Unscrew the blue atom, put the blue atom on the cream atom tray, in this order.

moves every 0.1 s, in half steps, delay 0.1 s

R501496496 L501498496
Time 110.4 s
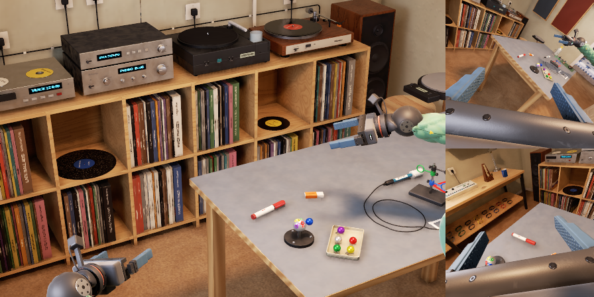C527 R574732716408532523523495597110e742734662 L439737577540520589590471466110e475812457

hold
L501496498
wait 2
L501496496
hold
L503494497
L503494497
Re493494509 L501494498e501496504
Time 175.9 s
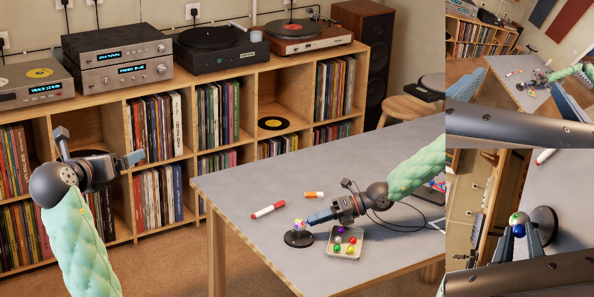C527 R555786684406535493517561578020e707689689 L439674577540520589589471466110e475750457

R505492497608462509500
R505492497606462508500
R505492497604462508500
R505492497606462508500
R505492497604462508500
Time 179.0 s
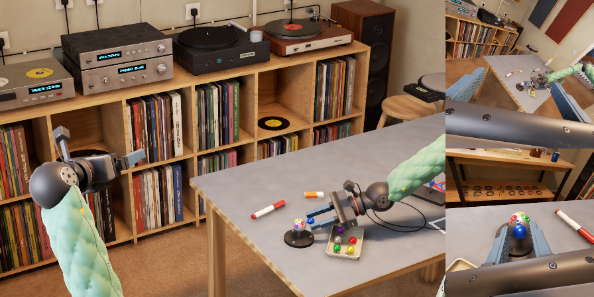C527 R555786684406534494487481597032e707689689 L439674577540520589589471466110e475750457

R501496498396538494500e492508506
R501496498396538494500
R501496496396536494500
R501496496398536493500
R501496498396538492500
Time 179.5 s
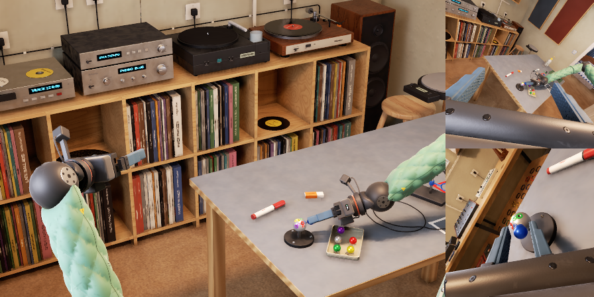C527 R555786684406533493520571568032e706689690 L439674577540520589589471466110e475750457

R501496498396538494500
R501496496396538494500
R501498496402534494500
R501496498441520496500
R501496498480508499500
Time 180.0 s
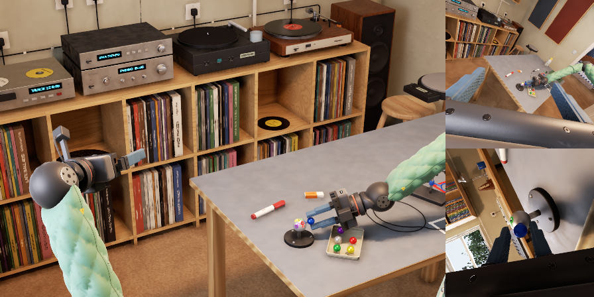C527 R555786684406534493534591477032e706688690 L439674577540520589589471466110e475750457

Re495514503 Le500496508
R501496496500500500482
hold
R503500497
R501494498502500501500
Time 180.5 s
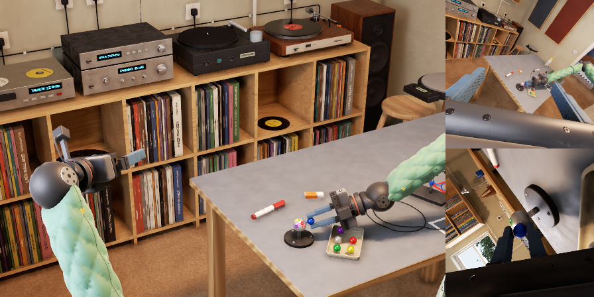C527 R555786684406534493534590473020e707689690 L439674577540520589590471466110e475750457

R501494498508498500500
R501494498545484504500
R501494498583470506490
R501494498602464507500
R502494499604464508500
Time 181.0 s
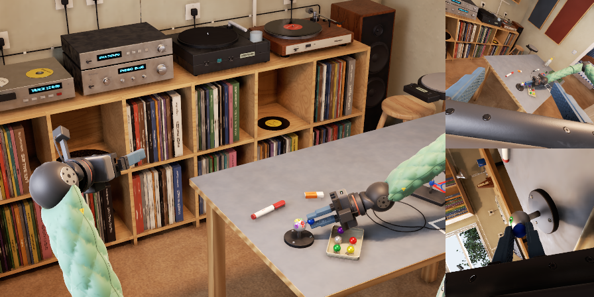C527 R555786684406534493533593516020e707689690 L439674577540520589589471466110e475749457

R502492499608462509500
R502492499604462508500
R504492499604462508500
R504490499606462508500e495510503
R505490497606462508500e498512501 Le499500510
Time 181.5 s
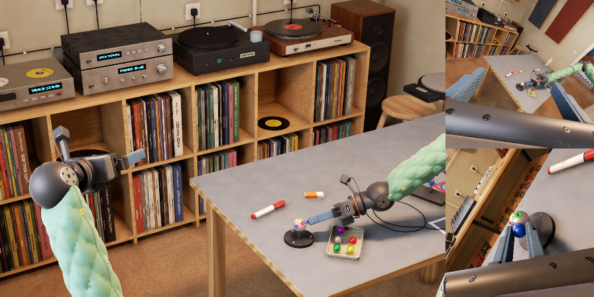C527 R555786684406535493506535594020e707689689 L439674577540520589589471466110e475750457

R505490497603462510500
R503490497605462510500
R503490497605462510500
R503490497604462508500
R505490497604462508500
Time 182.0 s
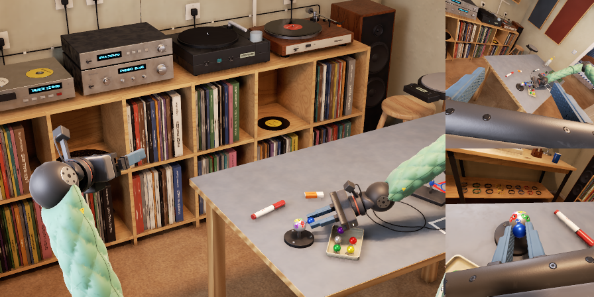C527 R555786684406534493473442577020e708689689 L439674577540520589589471466110e475750457

R505492497606462508500
R505492495606462508500
R505492495604462508500e498512501 Le499496510
R505492495606462508500
R505492495608460509500
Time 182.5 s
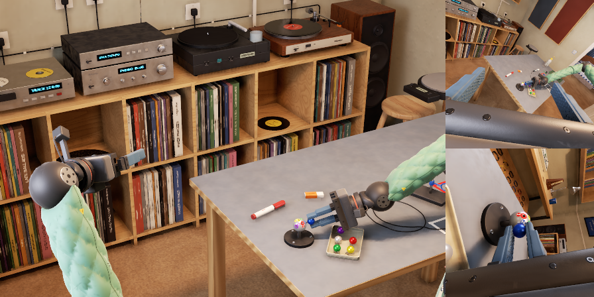C527 R555786684406534494467407486020e708690689 L439674577541520589589471466110e475749457

R505492495599464509500
R505492495561478504500
R505492495522492502500
hold
hold
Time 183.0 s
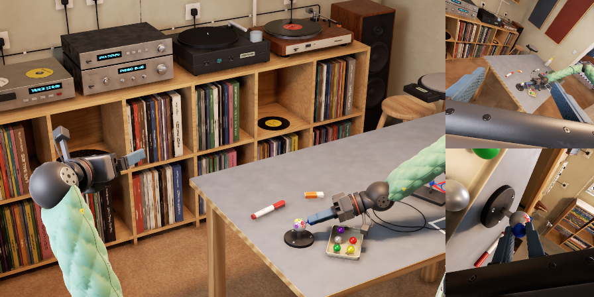C527 R555786684406534494479431431020e709691689 L439674577540520589589471466110e475750457

R503494497499500502512
R501494496494502500500
R501494496457516498500
R501498496416530496500
R499500496398536495500
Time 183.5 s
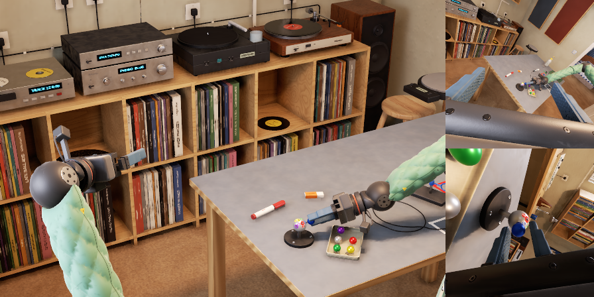C527 R555785684406534494472414458032e708690689 L439674577540520589590471466110e475749457

R499498498396538494500
R501496498396538492500
R501496496396536494500
R501496496396538494500e489506503
R501496496396538494500
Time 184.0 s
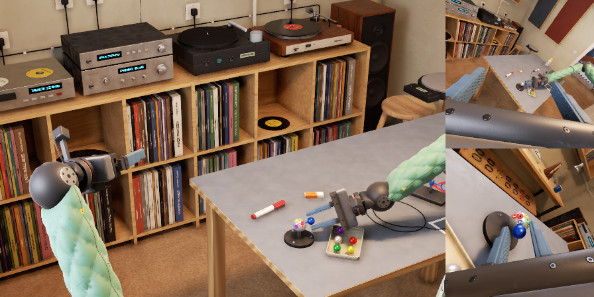C527 R555786684406534494469424558032e707690689 L439674577540520589590471466110e475750457

R501496498396538494500
R501496498396538494500
R501496498398536495500
R501496496394538494500
R501496496396538494500e493510504 Le500496508
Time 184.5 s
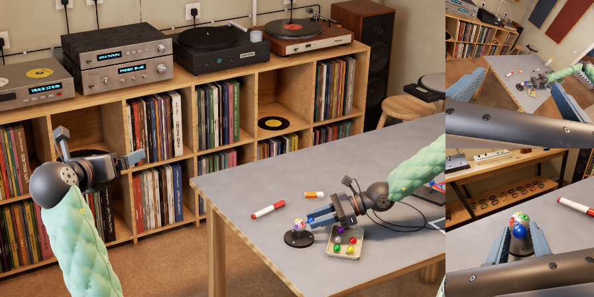C527 R555786684406534494497511599032e707689689 L439674577540520589589471466110e475750457

R501496496396536492500
R501494498396536494500
R502498499398538493500
R501498498394538492500
R501496498398538495500
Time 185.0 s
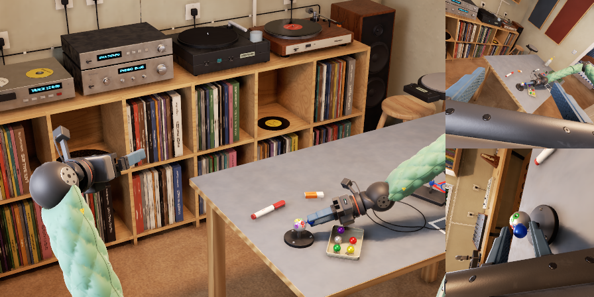C527 R555786684406534493528586542032e707689689 L439674577540520589589471466110e475749457

R501496496396538494500
R501496496404534494500
R501498496439522496500
R501496498478508498500
hold
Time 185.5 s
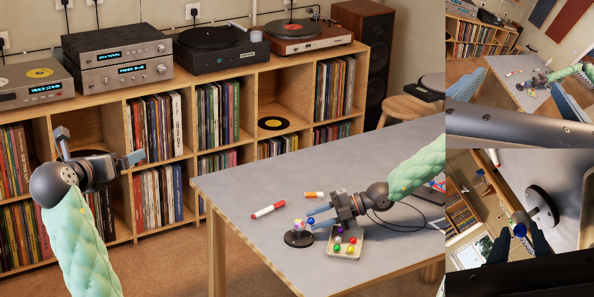C527 R555786684406534493534590473032e706688690 L439674577540520589589471466110e475749457

R501496498502500501482
hold
R501496496500500500500
hold
R501494498508498500500
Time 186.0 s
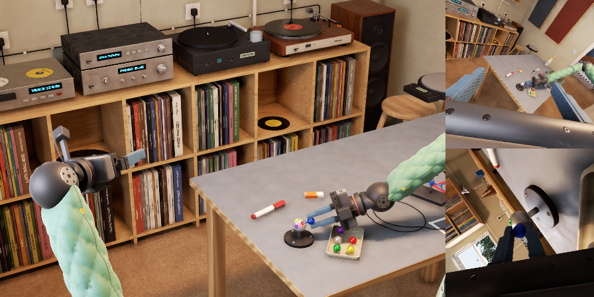C527 R555786684406534494534590473020e706688690 L439674577540520589589471466110e475749457

R501494498545484504500
R501494498583470506490e495512503 Le499498510
R501494498602464507500
R503492497606462506500
R503492497606462508500
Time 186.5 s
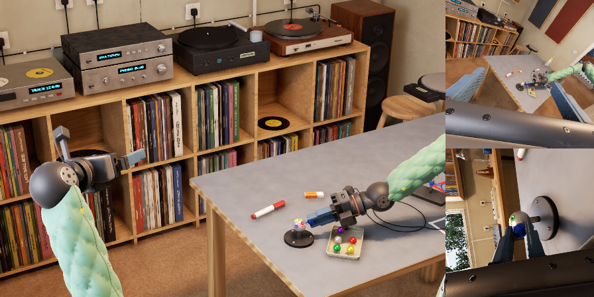C527 R555786684406534493528584546020e707689689 L439674577540520589589471466110e475749457

R505492497606462508500
R505492497606462508500
R505492497604462508500
R505492497604462508500
R505492497606462508500e498512501 Le499498512
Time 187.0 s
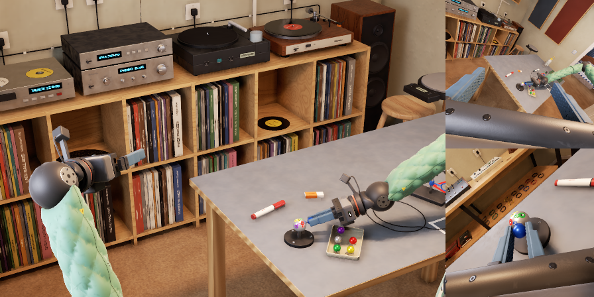C527 R555786684406535494495505600020e707689689 L439674577540520589589471466110e475749457

R505492497603462510500
R505492497606462508500
R505492497606462508500
R505492497604462508500
R505492497604462508500
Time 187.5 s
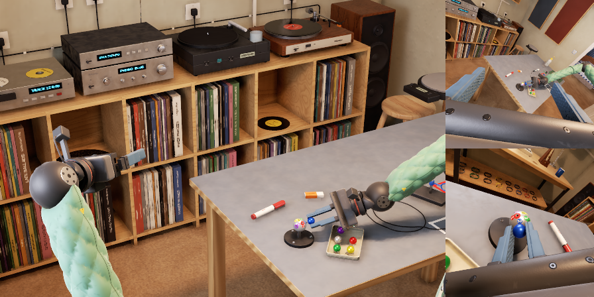C527 R555786684406534493468421553020e708690689 L439674577540520589589471466110e475750457

R505492497602464507500
R505492497604464508500
R505492497604462508500e498510501 Le499498512
R505492497606462508500
R505492497597466508500
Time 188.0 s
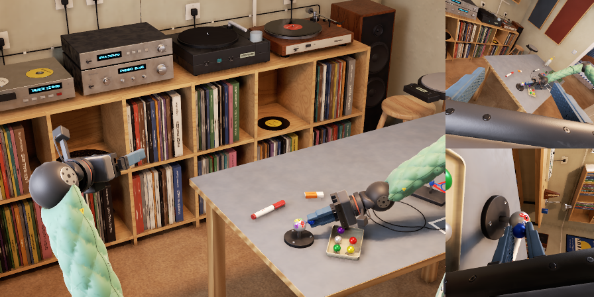C527 R555786684406534494472416454020e709691688 L439674577540520589589471466110e475750457

R505492497561478506500
hold
hold
R503494497500500500512
R501494496494502500500
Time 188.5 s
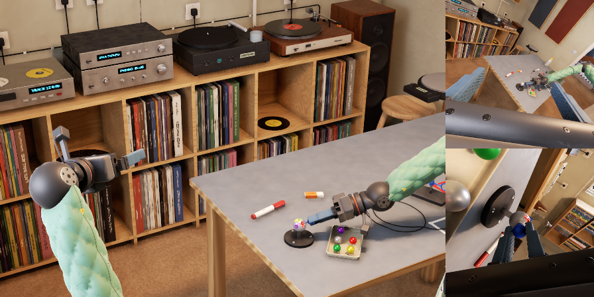C527 R555786684406534493479431431020e709691688 L439674577540520589589471466110e475750457

R501494496457516498500
R501498496416530496500
R499498498398536495500
R499498498396538494500
R501496498394538494500
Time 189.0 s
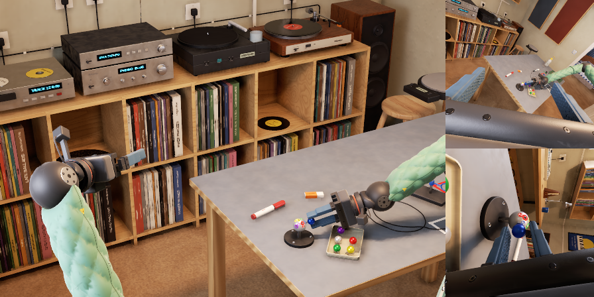C527 R555786684406534493466406500032e708690689 L439674577540520589589471466110e475750458

R501496496398538493500
R503496497396538492500e491506504
R501496496396538494500
R501496498394538494500
R501496498398536495500
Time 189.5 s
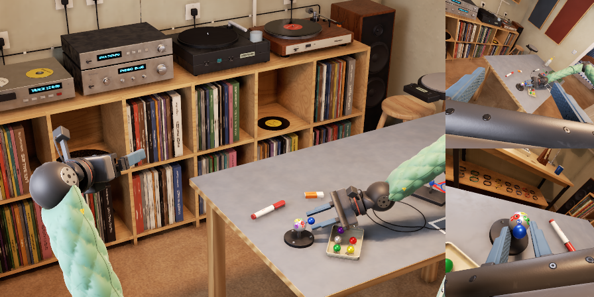C527 R555785684406534493478454586032e708690689 L439674577540520589590471466110e475750458

R501498496398538495500
R501496496396538494500
R501496498396536492500
R501496498396538494500e493510504 Le502498509
R501496496394538494500 Le499494502
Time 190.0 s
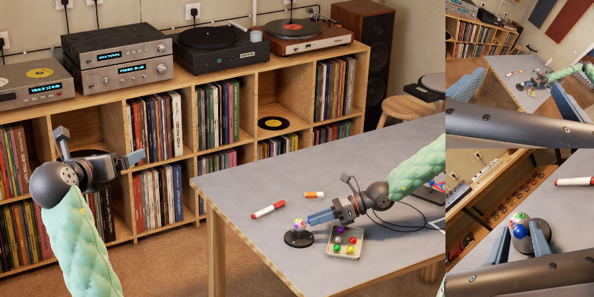C527 R555786684406534493510546588032e707689689 L439674577540520589589471466110e475750458

R501494498392540493500
R502498499392540493500
R501496498394538494500
R501498496396538494500
R501496496402534494500
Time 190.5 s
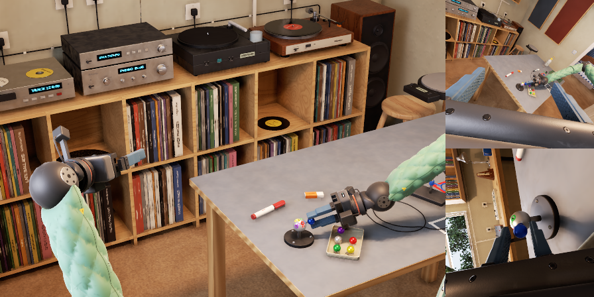C527 R555786684406533494533594502032e707689689 L439674577540520589589471466110e475749457

R501496496439522496500
hold
hold
R501498498500500500482
hold
hold
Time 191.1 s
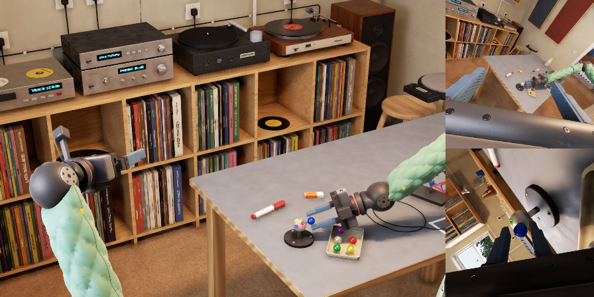C527 R555786684406534494534590473032e707689690 L439674577540520589589471466110e475749457

hold
R501494498508496500500
R501494498545484504500
R501494498583470506500
R501494498602464507490
